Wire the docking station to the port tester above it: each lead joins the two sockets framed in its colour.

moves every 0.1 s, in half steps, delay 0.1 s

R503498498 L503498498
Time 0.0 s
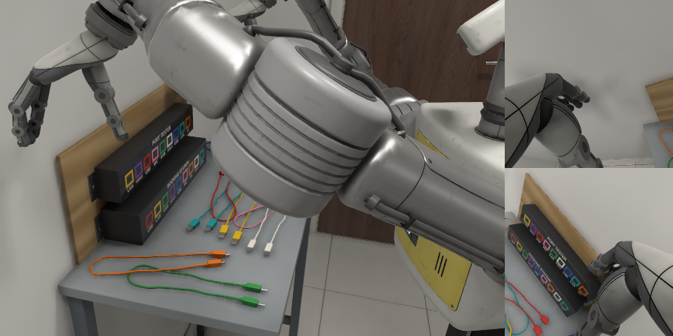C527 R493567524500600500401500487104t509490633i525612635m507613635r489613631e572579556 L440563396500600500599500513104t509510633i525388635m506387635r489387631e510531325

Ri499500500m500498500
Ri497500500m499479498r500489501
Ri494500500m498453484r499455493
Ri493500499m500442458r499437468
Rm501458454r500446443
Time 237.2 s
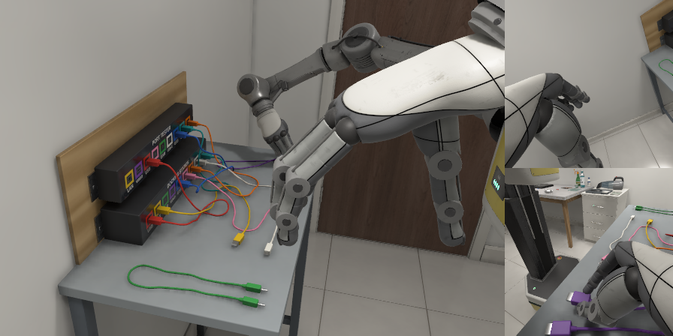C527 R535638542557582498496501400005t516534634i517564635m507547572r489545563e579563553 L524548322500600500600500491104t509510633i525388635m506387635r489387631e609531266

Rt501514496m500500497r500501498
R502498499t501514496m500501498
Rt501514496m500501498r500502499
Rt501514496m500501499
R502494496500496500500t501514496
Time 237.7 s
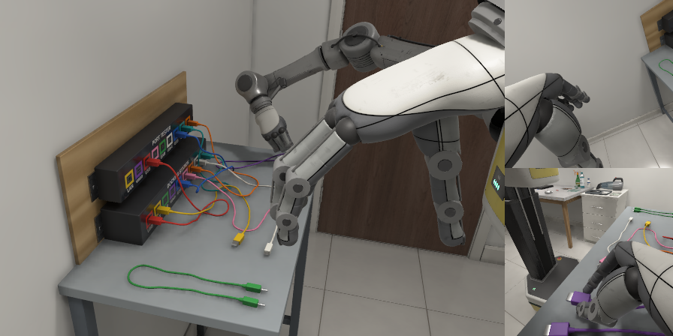C527 R534636542557582498496500400006t516534634i517564636m507548568r489546560e579562553 L524548322500600500600500491104t509510633i525388635m506387635r489387631e609531266

R504490491500492500500t501514496
R501484481500482500500t501514496
R493478472498474501500t501514496
R485474462500468500500t501515495i503485494
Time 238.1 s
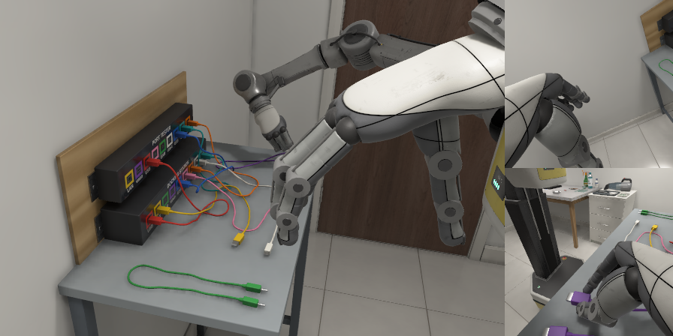C527 R534634540557582503505500400006t516534634i517564636m507548568r489547560e578561552 L524548322500600500600500491104t509510633i525388635m506387635r489387631e609531266

R480472456500464500500t500514496i502486495
R479472455500460500500t500514496e449484460
R476474454499460498500t501514496e448484454
R474474455499460498500t500514496
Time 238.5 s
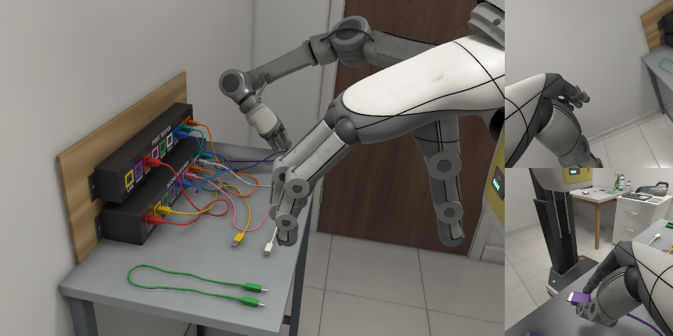C527 R530629532554582518531500405006t516534634i517563635m507548568r489547560e570558546 L524548322500600500600500491104t509510633i525388635m506387635r489387631e609531266

R474476455500460500500t500514496
R476476454500460500500t500514496
R476478454500460500500t500514496
R476480454500462500500t500514496
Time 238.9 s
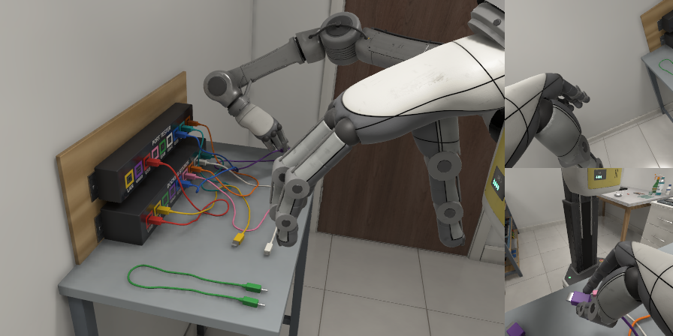C527 R524624523548582532556500417006t516534634i517563635m507548568r489547560e561554538 L524548322500600500600500491104t509510633i525388635m506387635r489387631e609531266

R475482452500462500500t500514496
R476482454499460498500t500514496
R476482454499460498500t500514496
R476484454500460500500t500514496
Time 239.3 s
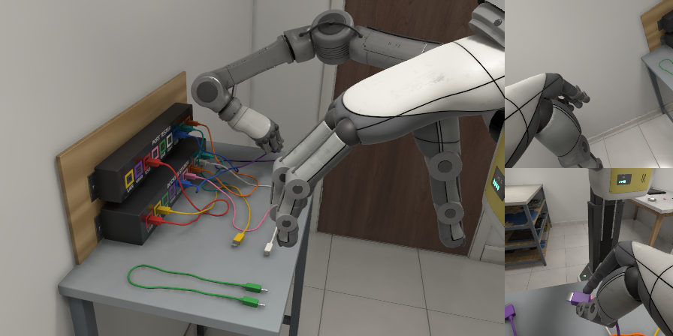C527 R518621514537582544577499437006t516534634i517563635m507548568r489547560e553552528 L524548322500600500600500491104t509510633i525388635m506387635r489387631e609531266

R476484454500460500500t500514496e467478438
R477484456500460500500t500514496e469470435
R476484454500462500500t500514496e471474434
R476486454500462500500t500514496
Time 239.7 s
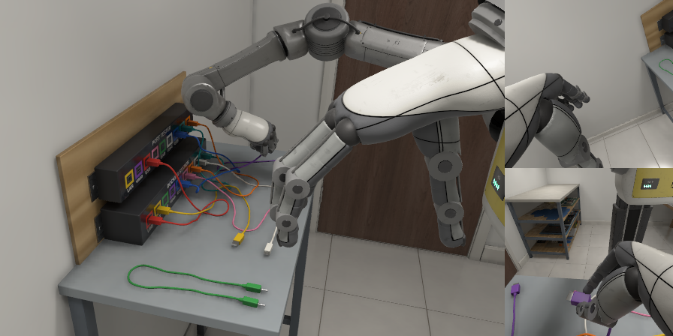C527 R512618505523582553592499461006t516534634i517563635m507548568r489547560e547547516 L524548322500600500600500491104t509510633i525388635m506387635r489387631e609531266

R477488456500460500500t500514496
R478488457500460500500t500514496
R477488456498460501500t500514496
R475490457500460500500t500514496
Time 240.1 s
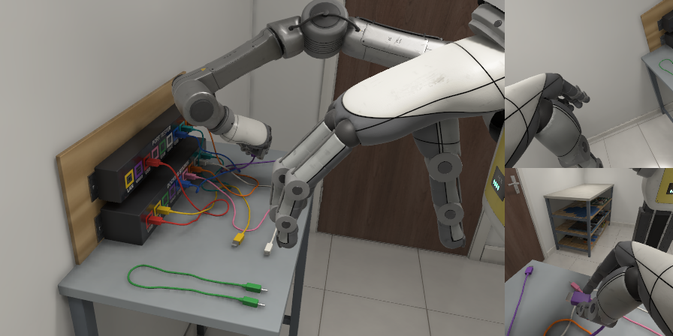C527 R506615496508582557599498488006t516534634i517563635m507548568r489547560e543543505 L524548322500600500600500491104t509510633i525388635m506387635r489387631e609531266

R476490458500460500500t500514496
R476492458500460500500t500514496
R478492457500460500500t500514496
R478494457500462500500t500514496
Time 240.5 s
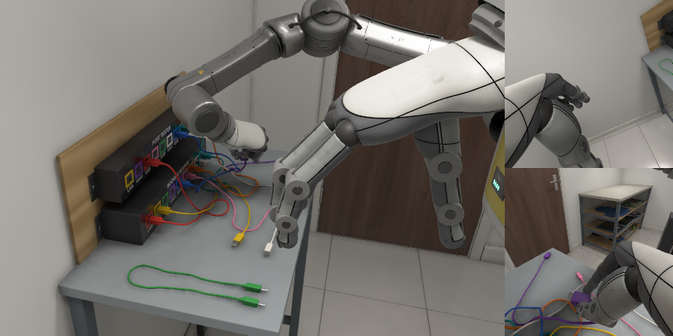C527 R499614487492582557599498517006t516534634i517563635m507548568r489547560e540540495 L524548322500600500600500491104t509510633i525388635m506387635r489387631e609531266

R476494458500462500500t500514496
R476498458500460500500t500514496
R475502461500460500500t500514496
R474506467500460500500t499514496
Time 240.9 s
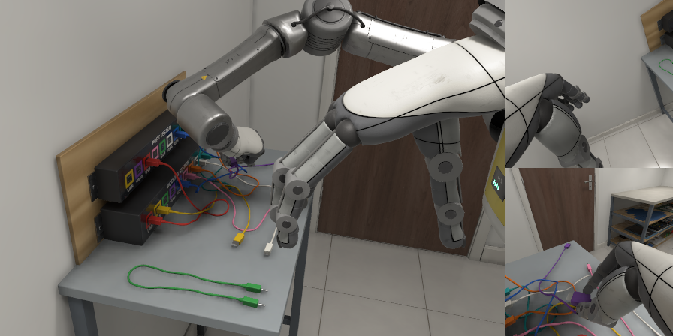C527 R493614477477582553590497544006t516534634i517563635m507548568r489547560e539538487 L524548322500600500600500491104t509510633i525388635m506387635r489387631e609531266

R473510474500460500500t499514496
R472518488500460500500t500516495i503485495
R472526500500460500500t500519494i503483493
R471532510499460503500t501521493i504480492
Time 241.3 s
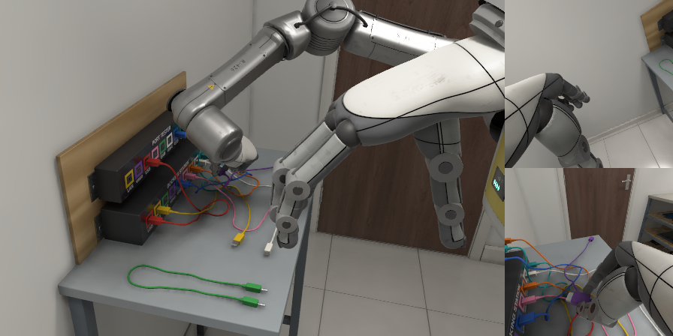C527 R486617472463582544574497567006t516534634i517564635m507548568r489547560e539536481 L524548322500600500600500491104t509510633i525388635m506387635r489387631e609531266

R470536517499460503500t501524492i504477491
R470536520500460500500t501527490i504475489
R470536520500462500500t502529489i501473487
R470534517500462500500t502529489
